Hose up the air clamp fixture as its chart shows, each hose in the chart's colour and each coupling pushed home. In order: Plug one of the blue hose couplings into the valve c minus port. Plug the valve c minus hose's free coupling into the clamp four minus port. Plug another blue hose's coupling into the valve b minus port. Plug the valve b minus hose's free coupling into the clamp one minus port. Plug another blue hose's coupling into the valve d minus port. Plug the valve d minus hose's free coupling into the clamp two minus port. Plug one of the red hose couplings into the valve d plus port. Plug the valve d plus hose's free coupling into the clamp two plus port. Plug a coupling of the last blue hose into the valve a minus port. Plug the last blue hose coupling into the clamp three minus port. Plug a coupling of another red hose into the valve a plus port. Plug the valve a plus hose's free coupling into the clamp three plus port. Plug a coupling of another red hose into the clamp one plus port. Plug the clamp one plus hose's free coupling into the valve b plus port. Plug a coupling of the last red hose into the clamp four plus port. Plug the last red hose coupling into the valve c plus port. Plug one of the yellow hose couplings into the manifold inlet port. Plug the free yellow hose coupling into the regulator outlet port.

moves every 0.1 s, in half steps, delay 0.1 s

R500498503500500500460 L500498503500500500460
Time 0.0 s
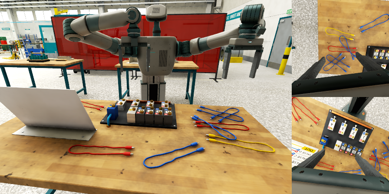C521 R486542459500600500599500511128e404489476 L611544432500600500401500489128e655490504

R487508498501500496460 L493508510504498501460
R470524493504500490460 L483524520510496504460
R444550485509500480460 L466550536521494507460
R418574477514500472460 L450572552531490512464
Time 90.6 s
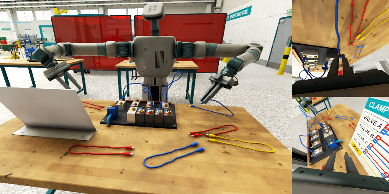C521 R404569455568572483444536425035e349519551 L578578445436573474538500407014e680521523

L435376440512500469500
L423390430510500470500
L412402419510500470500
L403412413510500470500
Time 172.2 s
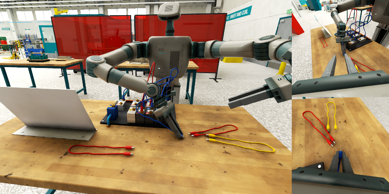C521 R545614414552581471451500413014e433535461 L581557386426555540546498589035e643510444

R486420503516514496500e489446500
R472394503524520493500e476428507
R458378502533528490500e465424515
R445366504538532490500e460424522 Le487508493
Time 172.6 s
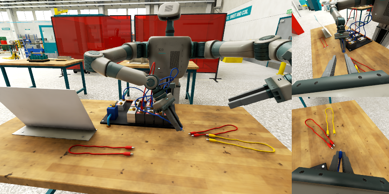C521 R543602414552581474445508417014e430526462 L581558386426555540546498589035e643510444

R438362505543534489500e459428527
R432362508544536490500
R426366514542536492500
R415376525542536495500
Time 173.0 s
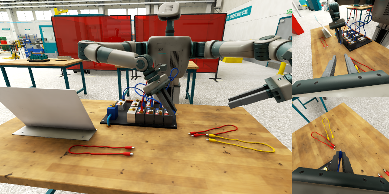C521 R532579414552583482431529434014e423513467 L580557386426555540546498589035e643510444

R404388536542536495500
R392400547544536496500
R386408556544538496500
R385418566544538499500e437460570
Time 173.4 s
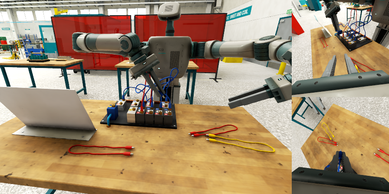C521 R517559419553585492421546460014e413504475 L581557386426555540546498589035e643510444

R389428575542536500500
R396446594544536502500
R404464611545536503500
R411482627545538506500
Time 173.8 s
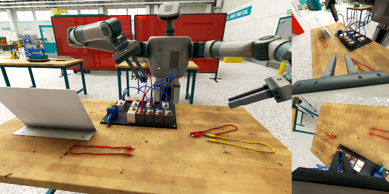C521 R498546431553585501416553491014e401498489 L580557386426555540546498589035e643510444

R418494634544536507500
R432510639544536507500
R448524641544536507500e451514587
R466542643544536510500e458520577
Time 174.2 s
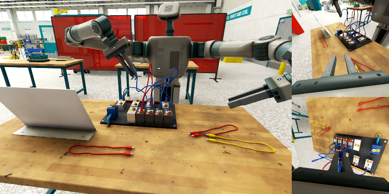C521 R484544453552585511416549523014e390498506 L580557386426555540546498589035e643510444

R480558643544536513500e464520572
R492572640544536513500
R502582633544536513500
R508594619542536514500
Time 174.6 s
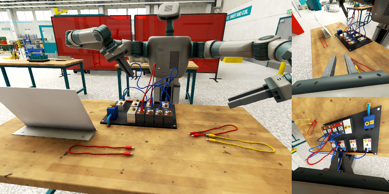C521 R480553477550584521422534552014e383502520 L580557386426555540546498589035e643510443

R512604601541536516500
R511606574538532516500
R508604548531528514500
R504596527523520511500e504524476
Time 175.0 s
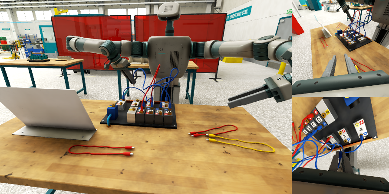C521 R481570495549582531433512574014e380509525 L580557386426555540546498589035e643510443

R503588514514514509500
R504574510
R510560510
R515538513
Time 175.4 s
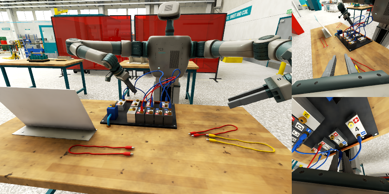C521 R482586498548580536441500580014e381513521 L580557386426555540546498589035e643510443

R520522517
R521508516
R518504516
R513500510
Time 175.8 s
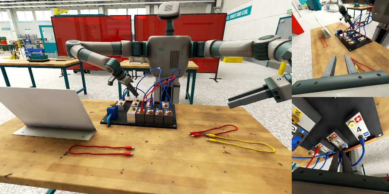C521 R485592500547581535441500581014e382515519 L580557386426555540546498589035e643510443

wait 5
R501498501
hold
hold
R501504501
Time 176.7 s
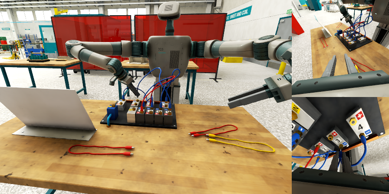C521 R486592501548581535441500581014e382516518 L580557386426555540546498589035e643510443

R500508500
R500514500
R501516501
R501516501
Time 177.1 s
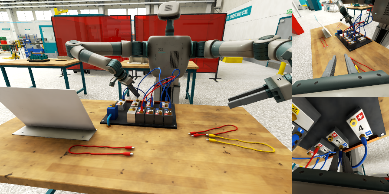C521 R486593501548581535441500581014e382516517 L580557386426555540546498589035e643510443

R501514501499500501500
R501510501
hold
hold
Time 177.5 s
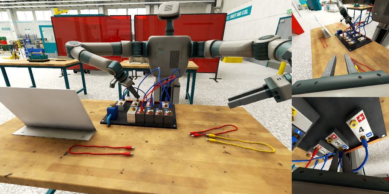C521 R486596501547581535441500581014e383517516 L580557386426555540546498589035e643510443

hold
R501506501
R501512501
R501518501
R501522501
R501524501
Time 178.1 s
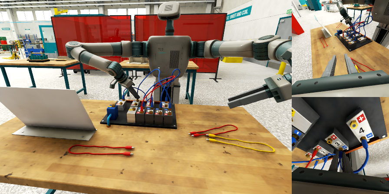C521 R486597501547581535441500581014e383518516 L580557386426555540546498589035e643510443

R501526501
hold
hold
hold
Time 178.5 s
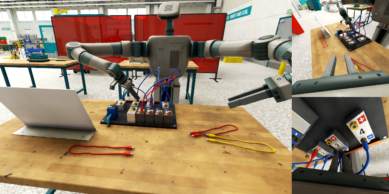C521 R486598501548580535441500581014e383519516 L580557386426555540546498589035e643510443

R501508501
R501500501499500501510
R501498501499500501509
R501492501
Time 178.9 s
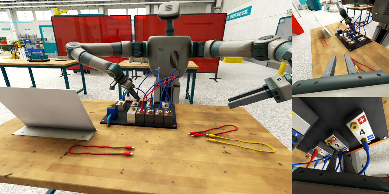C521 R486599501548581535441500581024e383519516 L580558386426555540546498589035e643510443

R492478497
R482462490e496480516
R469440480e491468525
R459424470497498500500
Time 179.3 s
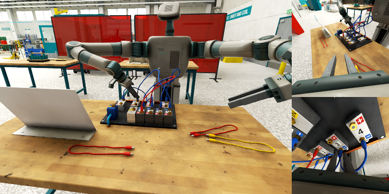C521 R484595500547581535441500581023e382517517 L580557386426555540546498589035e643510443

R454408461493492499500
R452404460487484496506
R459396453477470491500
R471390442468456487500
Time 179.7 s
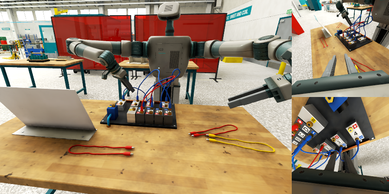C521 R476579493547582533436505577029e380512524 L580557386426555540546498589035e643510443

R486390426462446487500
R499396411459442487500e527450442
R511418391459438487500
R518442373456438487500
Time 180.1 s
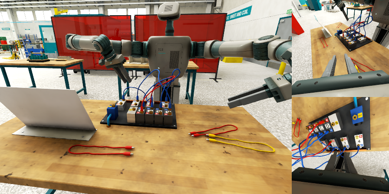C521 R473561479544586528418525551029e382505521 L580557386426555540546498589035e643510443

R521466359458436488500
R521484350458438488500e559486394
R521494347459436490500
R521498345459436493500
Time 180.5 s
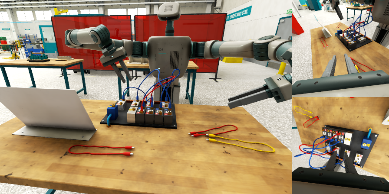C521 R476555455540589523408539509029e390500505 L580557386426555540546498589035e643510443

R521504347458436494500
R520514352459436495500
R518536364459436495500e570524414
R515562378460434497500e564532426
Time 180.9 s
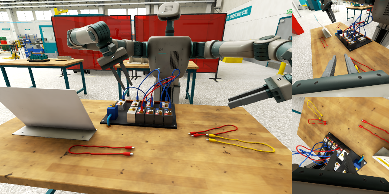C521 R479556428536592517416540464029e402501487 L580557386426555540546498589035e643510444

R512590393462434498500e557548435
R512612404462434501500
R512624410462434501500
R511628414463432503500
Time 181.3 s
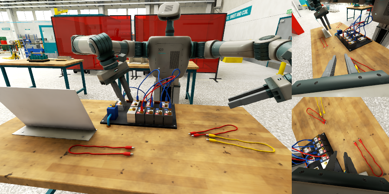C521 R482571410533594510438529427029e412508476 L580557386426555540546498589035e643510444

R509626418465432504500
R508620425465434504500
R506604443469440505500
R505584462473448504500
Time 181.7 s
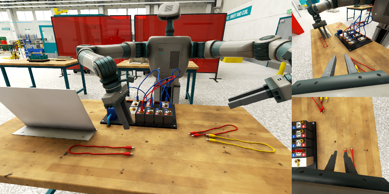C521 R483592395529596504473512404029e420520468 L580558386426555540546498589035e643510444

R503562480479462504500
R499546493486476503500
R499532499
R499522501
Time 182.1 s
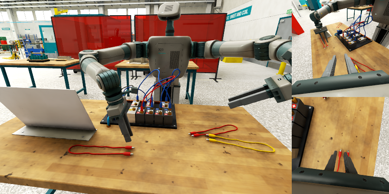C521 R484603392526597499495501400029e424527466 L580557386426555540546498589035e644510444

R499512501
hold
hold
hold
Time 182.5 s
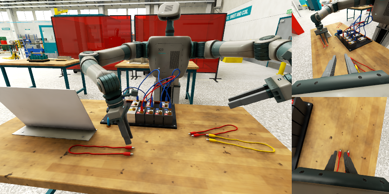C521 R484605391526597499495500400029e424529466 L580557386426555540546498589035e643510444

hold
R500498503
R500506503
R500518503
R499532504
R499542504500502500500
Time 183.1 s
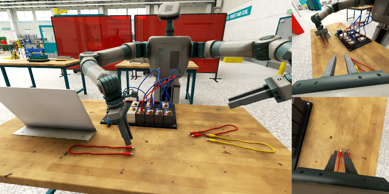C521 R484607392526597499495500400029e424529466 L580557386426555540546498589035e643510444

R499542501
R499534501
R500522503
R500510503
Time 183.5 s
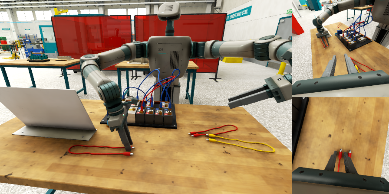C521 R483614392526597499494500400029e424533466 L580557386426555540546498589035e643510444

hold
hold
R500498503500500500472
hold
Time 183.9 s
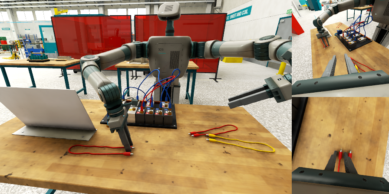C521 R483615392526597499494500400026e425534466 L580557386426555540546498589035e643510444

hold
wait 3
R520486503499492501500e518490487
R545476506500486503500
R590476509499474504500
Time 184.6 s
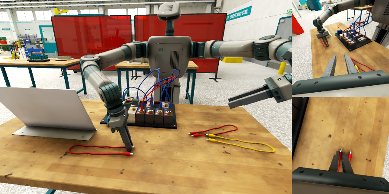C521 R485615392526597499496500400014e425534466 L580557386426555540546498589035e643510444

R626486514500466506500
R647496515500460506500
R643500514499462504500
R603508511500470503500
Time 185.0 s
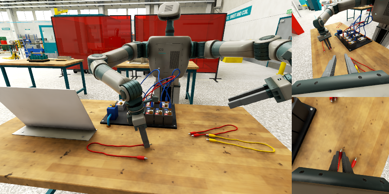C521 R506612393522597504516500401014e437532459 L580557386426555540546498589035e643510444

R558516508499480501515
R521514504
R504508504
hold
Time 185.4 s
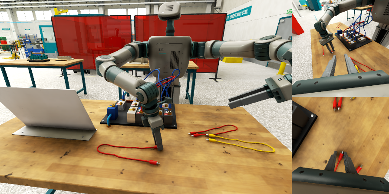C521 R517615394521598506528500404029e448533455 L581557386426555540546498589035e643510444

hold
hold
hold
hold
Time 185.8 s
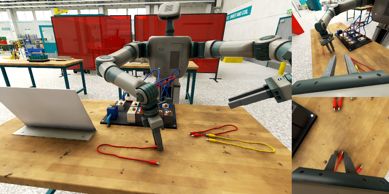C521 R517615394521598506528500404029e448533455 L581557386426555540546498589035e643510444

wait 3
R497498503
hold
hold
R497498503
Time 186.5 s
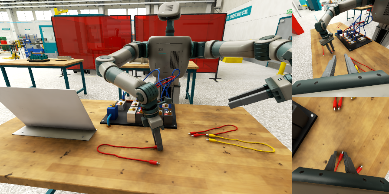C521 R517615394521598506528500404029e448533455 L581557386426555540546498589035e643510444

hold
hold
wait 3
R500496503504500487500
R500496503509500472500
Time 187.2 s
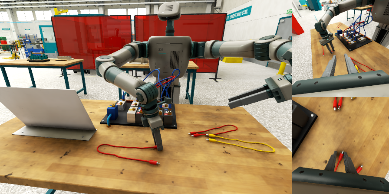C521 R516615394521598506528500404029e448533455 L581557386426555540546498589035e643510444

R497496503513500456500
R497494503515500449500
R500494503515500446500
R500492503515500444500
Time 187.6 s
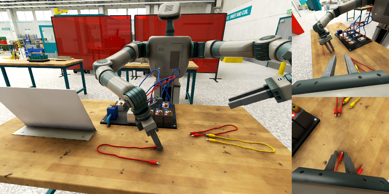C521 R517615394541591512528501404029e443540458 L581557386426555540546498589035e643510444

R500494503515500444500
R500494503516500445500
R500494503515500449500
R501494504512500455500
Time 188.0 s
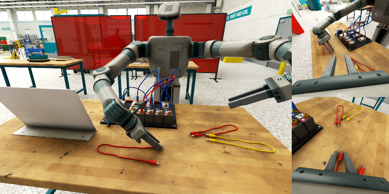C521 R517614394567571520528500404029e443551461 L580557386426555540546498589035e644510444

R500496506507500470500
hold
hold
hold
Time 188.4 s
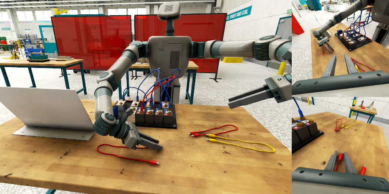C521 R517613394580555523528500404029e447557461 L580558386426555540546498589035e644510444

hold
R499498501500508500500
R499498499501516499500
R494500497501526496500
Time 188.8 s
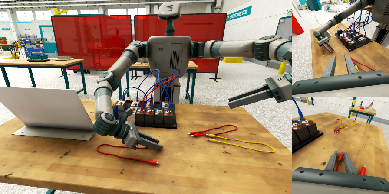C521 R517613394581554522526500403029e447557462 L581557386426555540546498589035e643510444

R496498496501530493500
R494498497500530494500
R494496497500526494500
R497498500
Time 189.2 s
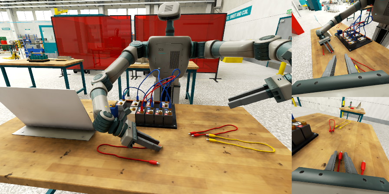C521 R516614393585552508509500400029e437561468 L580557386426555540546498589035e643510444

R499498501500508497500
R501498501
R500498503500502500472
hold
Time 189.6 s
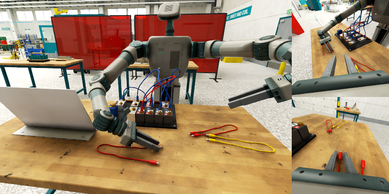C521 R516614393586551504504500400029e433563471 L580557386426555540546498589035e643510444

hold
hold
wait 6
R500482503
R501466501501500504500
